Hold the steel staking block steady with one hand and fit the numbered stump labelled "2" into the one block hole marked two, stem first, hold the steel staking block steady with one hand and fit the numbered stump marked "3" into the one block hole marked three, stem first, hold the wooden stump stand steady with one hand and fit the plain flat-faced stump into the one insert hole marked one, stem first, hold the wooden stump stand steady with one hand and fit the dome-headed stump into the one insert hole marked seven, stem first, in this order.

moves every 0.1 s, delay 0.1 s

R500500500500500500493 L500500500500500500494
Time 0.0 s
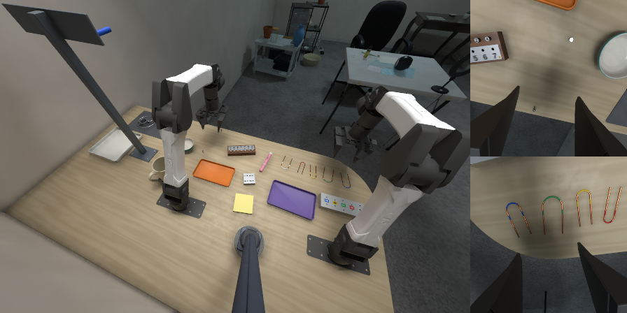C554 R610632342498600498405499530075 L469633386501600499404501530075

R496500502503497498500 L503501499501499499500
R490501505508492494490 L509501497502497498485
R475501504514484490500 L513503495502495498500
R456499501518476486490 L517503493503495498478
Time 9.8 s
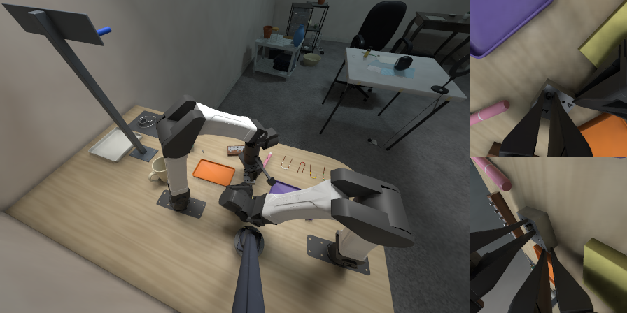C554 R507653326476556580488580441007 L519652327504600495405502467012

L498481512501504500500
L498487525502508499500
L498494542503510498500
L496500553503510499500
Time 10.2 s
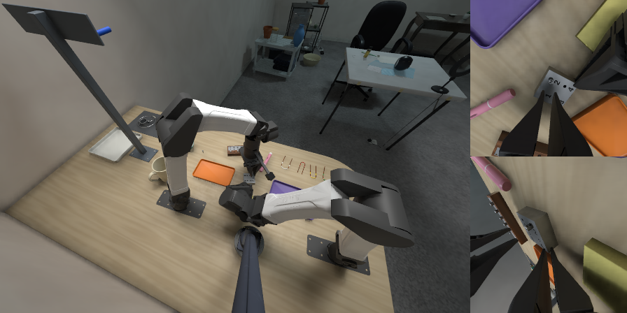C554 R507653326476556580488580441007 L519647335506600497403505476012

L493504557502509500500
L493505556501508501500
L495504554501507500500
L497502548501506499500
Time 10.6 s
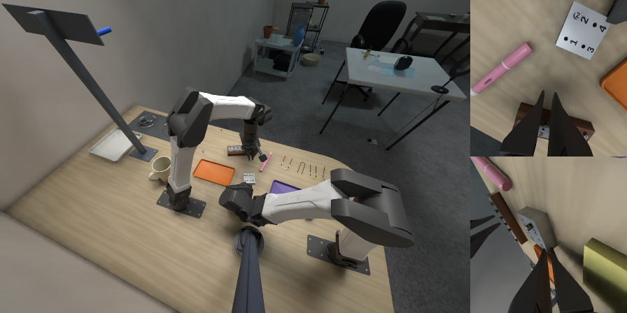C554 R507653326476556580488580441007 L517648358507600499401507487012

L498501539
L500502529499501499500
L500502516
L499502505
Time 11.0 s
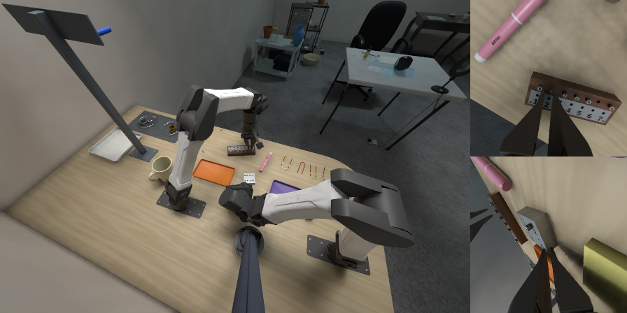C554 R507653326476556580488580441007 L517648370509600501401509490012

hold
hold
L499504497498508500500
L498507496497515499500
L497507497497512500500
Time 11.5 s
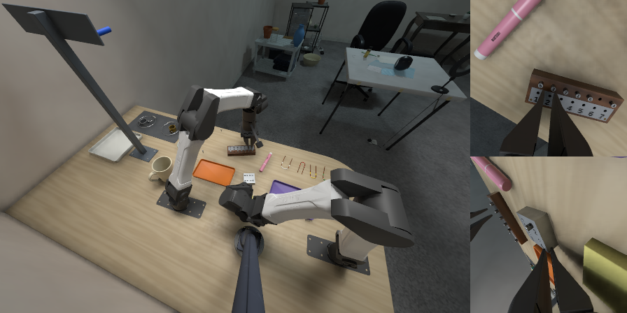C554 R507653326476556580488580441007 L517648370510600500401510496012

L499507497
L499507498497501501500
L499509497
L499509497497501501500
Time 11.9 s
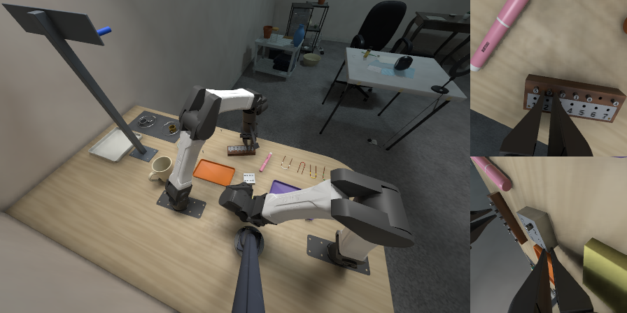C554 R507653326476556580488580441007 L517650369509600497400509502012

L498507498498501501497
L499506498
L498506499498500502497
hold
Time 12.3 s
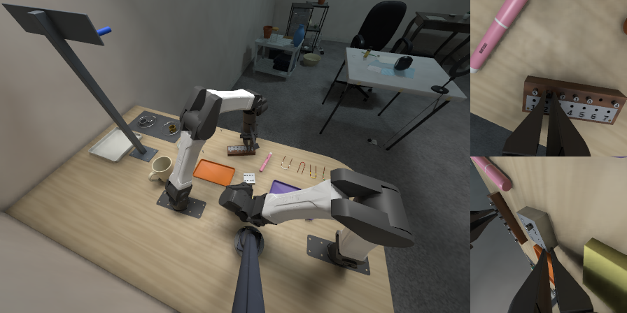C554 R507653326476556580488580441007 L516650369509600497400509503006

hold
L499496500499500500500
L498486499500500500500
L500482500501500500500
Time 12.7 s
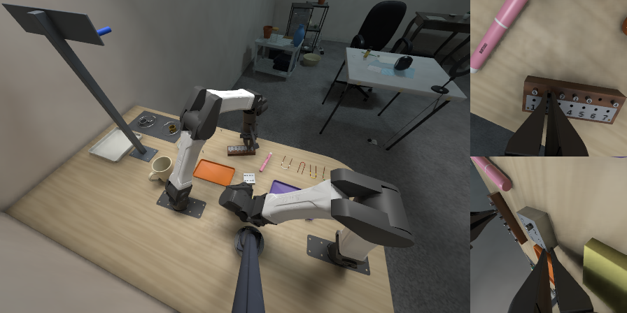C554 R507653326476556580488580441007 L516649369508600497400508503006

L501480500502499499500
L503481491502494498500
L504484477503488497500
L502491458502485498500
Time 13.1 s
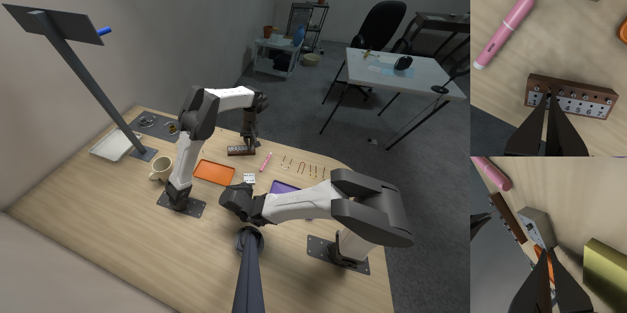C554 R507653326476556580488580441007 L517645365510599498401510495006

L500498447502485498500
L495503443501486499500
L490505445500488500500
L489505456499492501500
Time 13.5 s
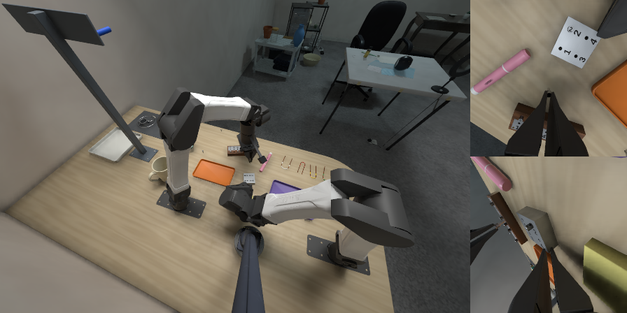C554 R507653326476556580488580441007 L516645343511599499403510477006

L490504469
L494502485
hold
hold
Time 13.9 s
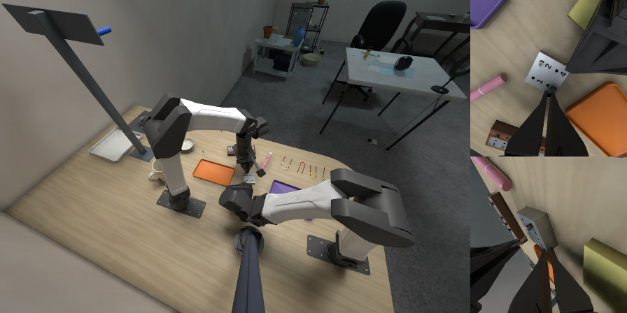C554 R507653326476556580488580441007 L513647334509600498404509474006

hold
L503502501500493501500
L504505501498488502500
L503506502498490503500
L501506501
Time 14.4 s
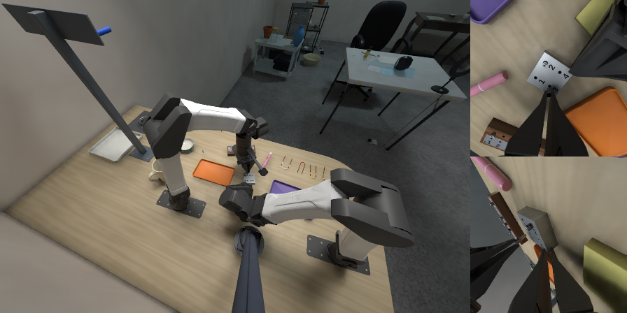C554 R507653326476556580488580441007 L514648335509600497407507464006

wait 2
L500500500500500500500
L500500500500501500500
L499502499500502501500
L499505499499501502500
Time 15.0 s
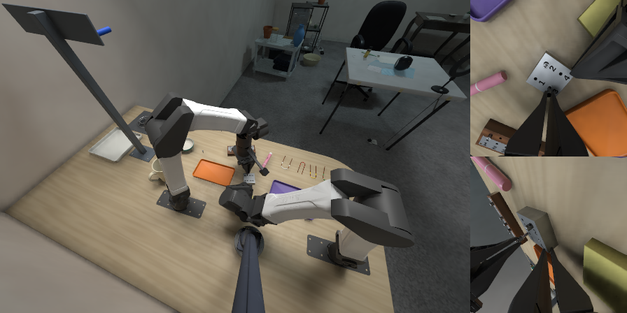C554 R507653326476556580488580441007 L514648334508600496407506464006

L499507500
L499508499498501503500
L499508499
hold
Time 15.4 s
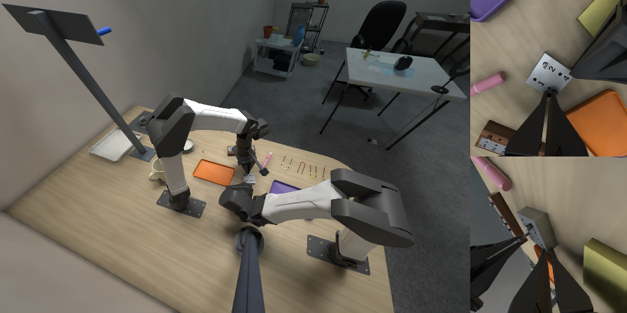C554 R507653326476556580488580441007 L514649334507600496407505464006

hold
L501500498500502500500
L502493498500502497500
L502494498500502498500
L502496498
L501500499499501500500
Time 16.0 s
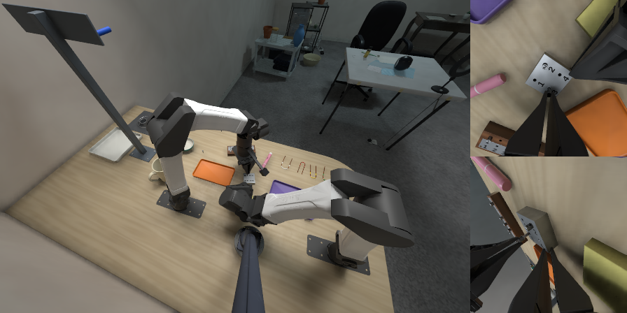C554 R507653326476556580488580441007 L514648334507600495406505465006

L500503498498501501500
L499506497498502502500
L499507497498502502500
L498507497
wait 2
L499500500500500501500
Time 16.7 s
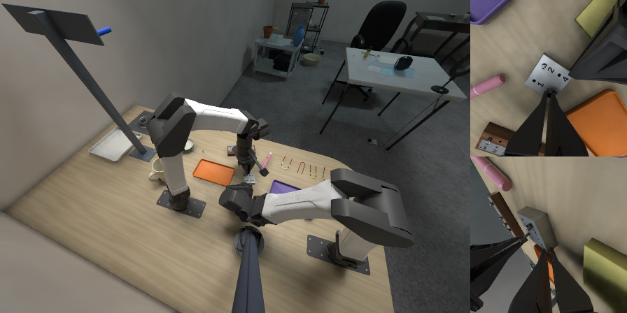C554 R507653326476556580488580441007 L513648334507600495406505465006

L500494502502500499500
L500494502
L500496501
L500500501501501500500
L499503500500501502500
L498506500500500503500
L498508501499500503500
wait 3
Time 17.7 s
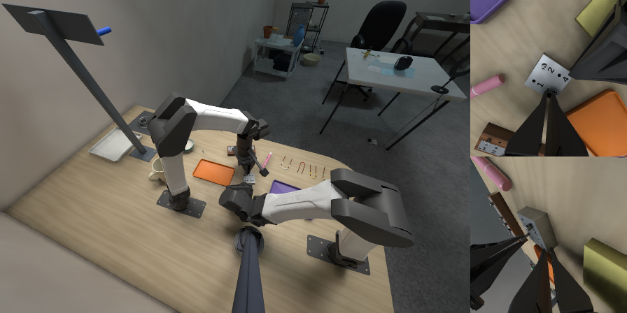C554 R507653326476556580488580441007 L514649334506600495406504465006

L499505501502501499509
L499505501503501496500
L496510501502500498500
L494515500501500502500
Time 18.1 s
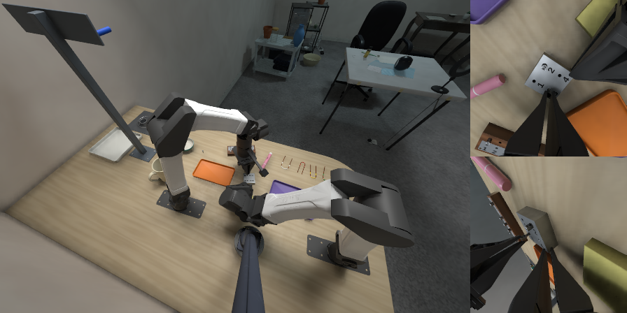C554 R507653326476556580488580441007 L514649334509600497406508466006

L494514499500500503509
hold
hold
hold
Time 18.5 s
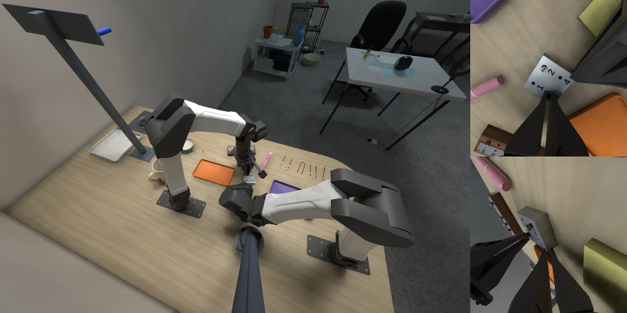C554 R507653326476556580488580441007 L514651334510600497406508466006

L497504499500500502510
L500501499500500501506
L500501500500500500500
hold
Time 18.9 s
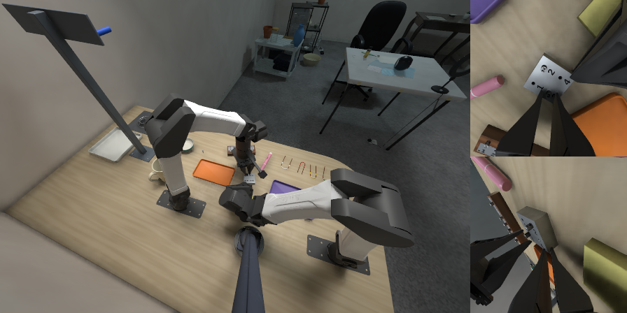C554 R507653326476556580488580441007 L514651334510599497406508466012

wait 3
R504499494497500498509 L499491498
R498481494500499502511 L496482499500502501505
R496478497500495502500 L489479507503508499500
R492481501498490502500 L482482517505516497500
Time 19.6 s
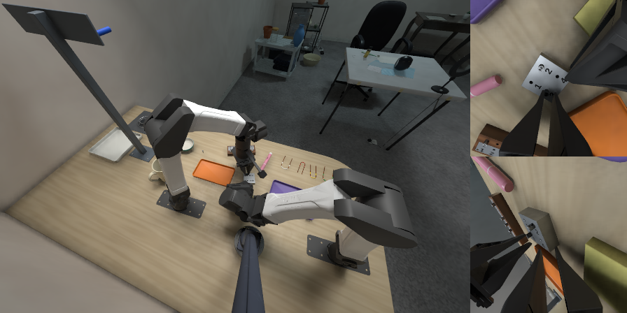C554 R507650325476555580488580441018 L512649334507600496405506468017

R490484506497488501500 L472490527507519497500
R489484511498489501500 L464497533507521499500
R490486515499491501500 L456501534507521500500
R490486515499491501500 L453504533506521501500
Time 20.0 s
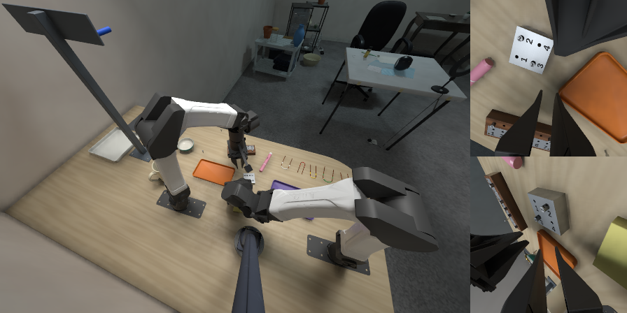C554 R503645328465558573497578437018 L501646344510599501401510494017

R490484515499491502500 L450508534505521502500
R490484515499491502500 L450510536504521502500
R493493515498491499500 L452508538505520502500
R496502514497492496500 L454507538505520502500
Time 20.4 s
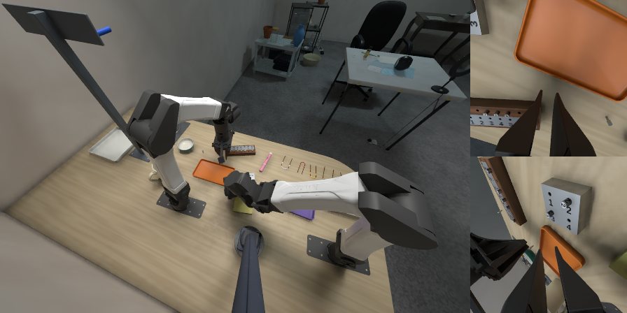C554 R501644333457561567506576435018 L482648358510599505403508523017

R497504515497493496500 L457506536505519501500
R496503515497494497500 L462504534504516500500
R498502513498495498500 L471503528504511499500
R500501511 L479503521
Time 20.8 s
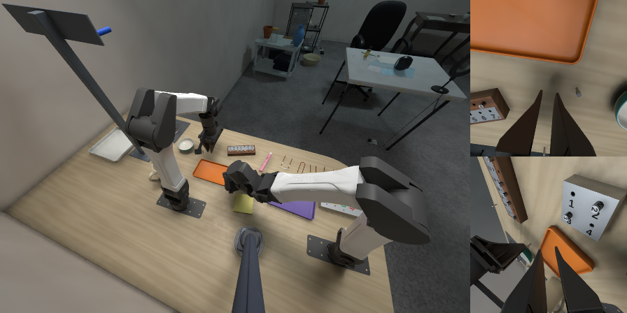C554 R499643338453564562514574434018 L465651370509599507411505546017

R501501508 L488502513502502499500
hold
hold
hold
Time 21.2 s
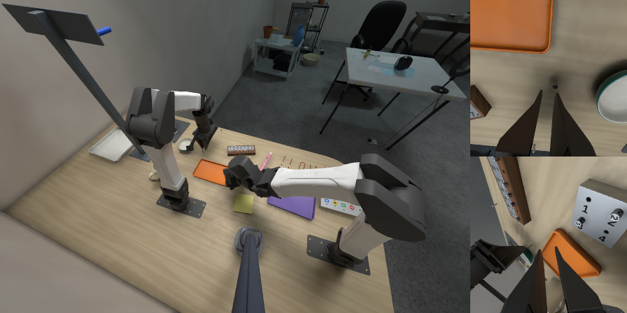C554 R500643340453564561515574434018 L460651373509599509413504548017

R503487510500500501500 L496500505500501502500
R506473517502500502500 L490499504499501505500
R506473515 L491499503499500505500
R501481507502499502500
L497500502
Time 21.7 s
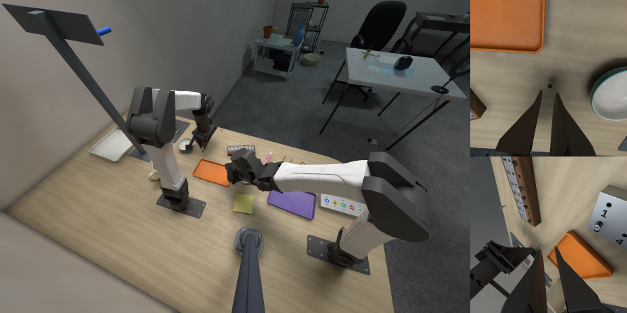C554 R502638344453563562514574435018 L458651373505600508413500549017

R498489502501499502500 L497500502499500501500
hold
L498501501
R499490503 L498505497497501501500
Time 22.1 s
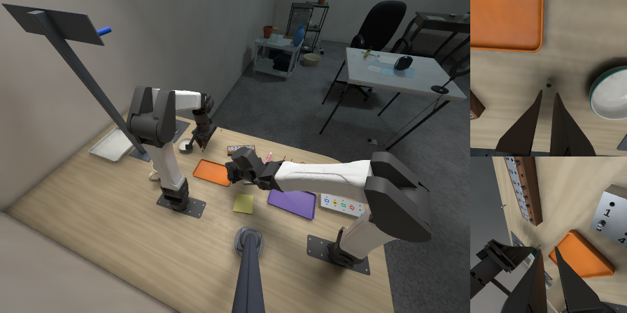C554 R502638344453563561514574435018 L458651374505600508413501549017

L497510493494502502500
L497512492493502502500
L497511493494501502500
L498507495
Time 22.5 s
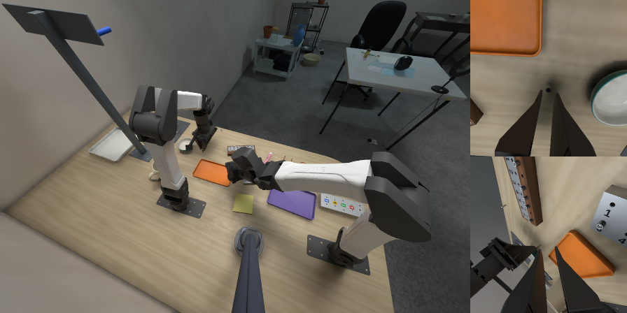C554 R502638344453563561514574435018 L458654372504600503413502550017

L498505496496501501497
L498503497497500501500
L500502499499500500497
L500501500499500500497
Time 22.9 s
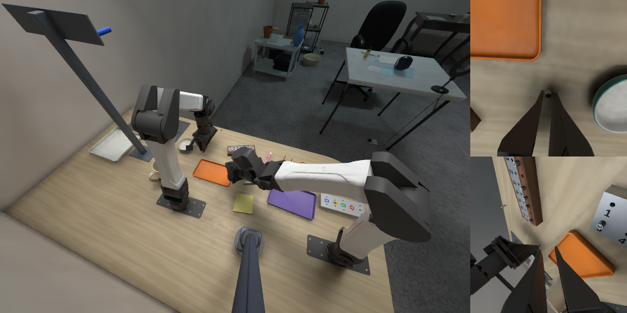C554 R502638344453563561514574435018 L458655372504600502413502550013

L500501499499500500497
hold
L500501499499500500497
hold
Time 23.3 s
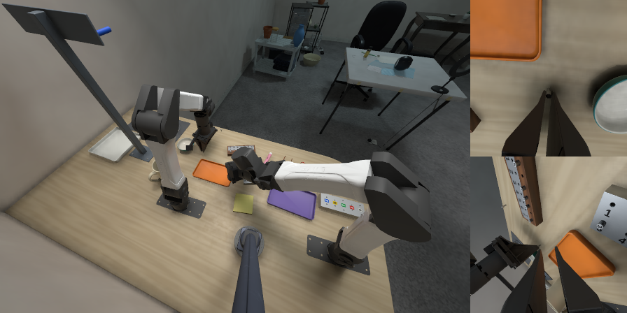C554 R502638344453563561514574435018 L458655372504600502413502550006

hold
R499495501501500501500 L500495499
R499499501500500501500 L502487498
L509477498500495499500
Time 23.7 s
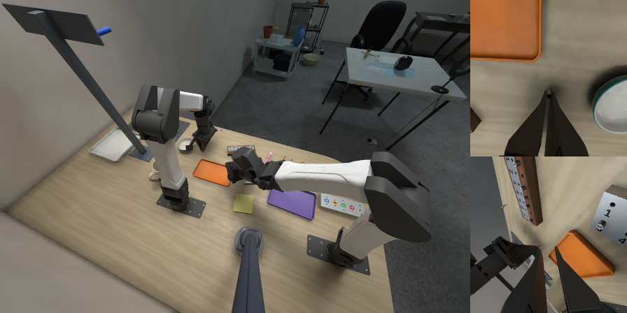C554 R502638344453563561514574435018 L458654371503600500413503550006

R499499501 L520471499500489499500
R499499500500500500500 L537476501500486499500
L551486503500485499500
L558495503499486499500
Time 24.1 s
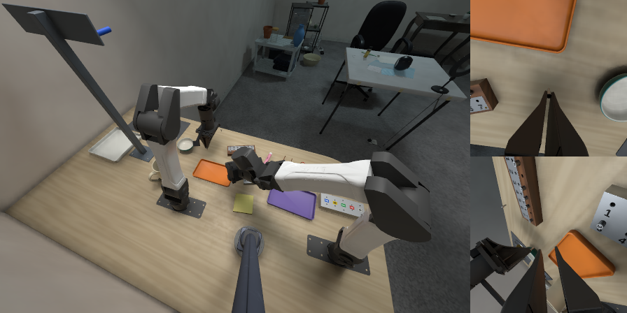C554 R501638344452563561515574435018 L470646371504600501406504534006

L557500501497487500500
L556501499497487500500
L555501498497488501500
L555500497497488501500
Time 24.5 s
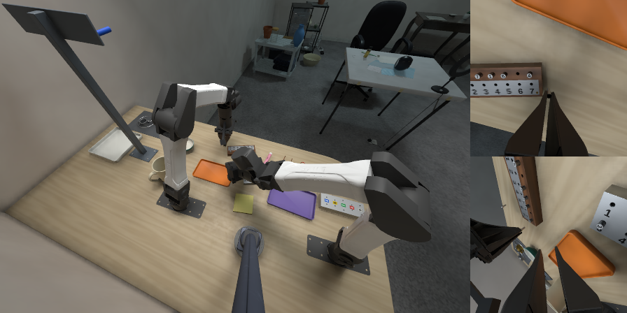C554 R502638344453563561514574435018 L492646372505600500402505517006

R498500503 L555500498498488502500
R493505515501499501500 L552501501499490501500
R486510530501498502500 L549503504500492501500
R483516543 L538506504500495501500
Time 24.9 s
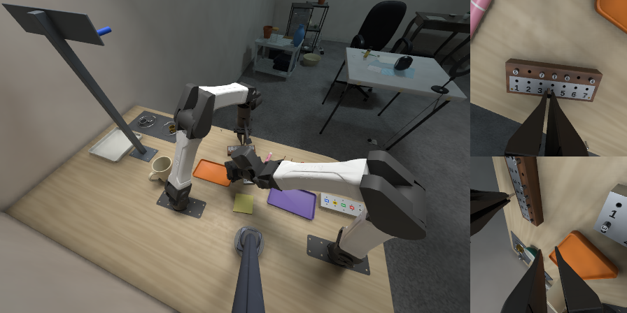C554 R500640349451563561515575435018 L513646373505600501400505504006

R484517547501500500500 L526508502500497501500
R488515542501501500500 L513506499
R492511533501501500500
R495507520 L501503499
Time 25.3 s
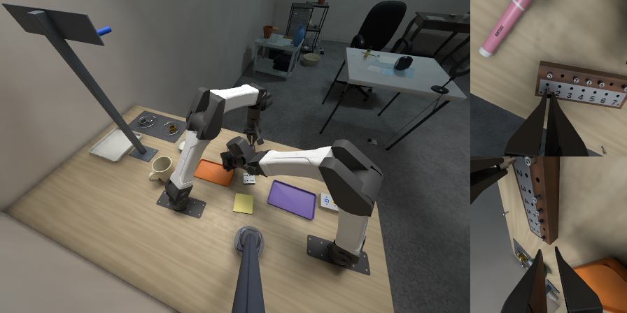C554 R495646364452562562514575435018 L520647374506600501400506501006

hold
R498502505
hold
R498503504
R499511501500501500500
R500518500
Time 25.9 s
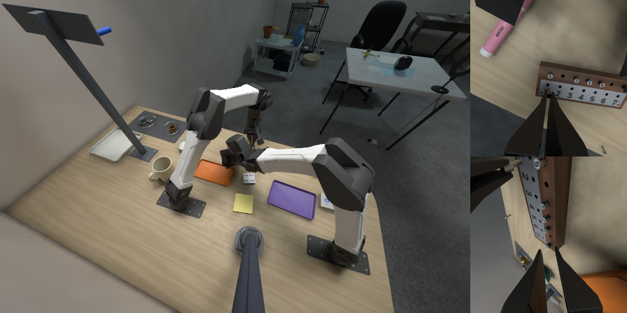C554 R495647365453562562514575435018 L520647374506600501400506501006

R502520501
R503520501499500499500
R503519501498499498500
R504519499497499498500
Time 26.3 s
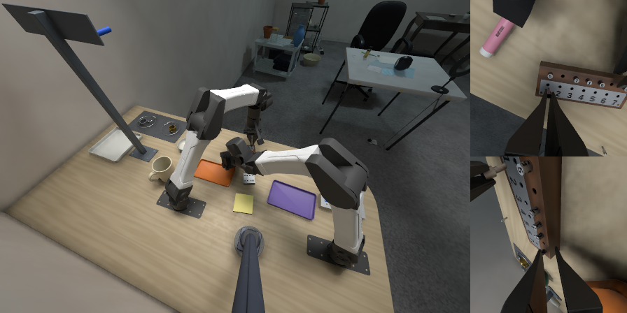C554 R495651366452562563513576436018 L520647374506600501400506501006

R506519497496500497500 L502505499498496501500
R509522493494501495497 L503507498497494501500
R511525492493501494500 L503506497497495501500
R512527492492501494500 L502505497
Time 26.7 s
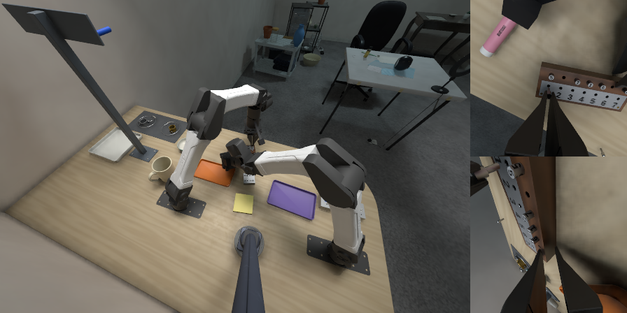C554 R495652366452562562514575436015 L521648374506600500400506497006

R512528490492500494497
hold
L500504498
R512529489491500493497
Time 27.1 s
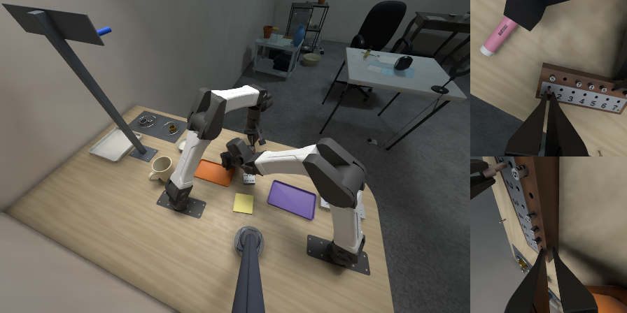C554 R495651366452562563513575436012 L521648374506600500400506496006

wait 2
L499502500500500501500
L498501501501500501500
R512530488491500493500 L497505500500500502500
R512530488491500493505 L497509498499500502500
L498510498498500503500
